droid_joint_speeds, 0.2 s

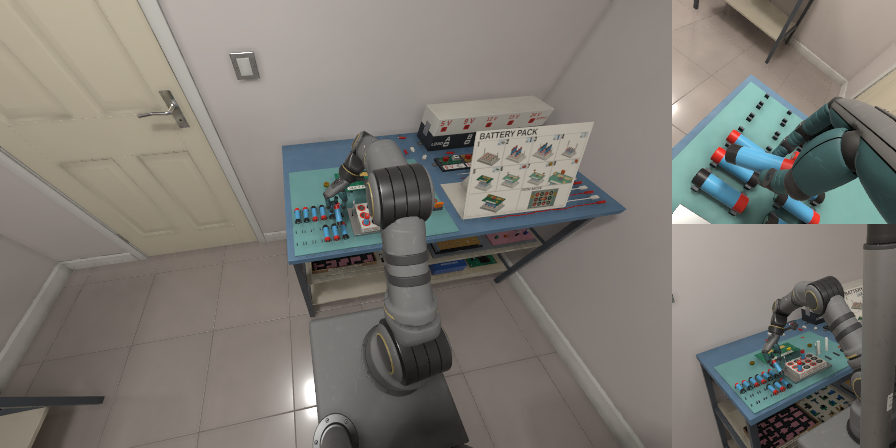R joints -5 34 -13 84 -143 -79 78, 476 57 105, -20 -11 -97, 3 99 -11, 6, tips 13 26 105, 13 52 106, 6 37 56. Torso joints 487. Base. Camera 13 146 651, 60 -11 -80, -18 -98 0

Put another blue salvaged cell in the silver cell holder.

[0.34, -0.69, -0.08, 0.77, 0.24, 0.58, -1.15, 1.00, 0.000, 0.016, -0.006, 0.004, -0.012, -0.004, 0.000, 0.000, 0.000, 0.000, 0.000, 0.000, 0.00]
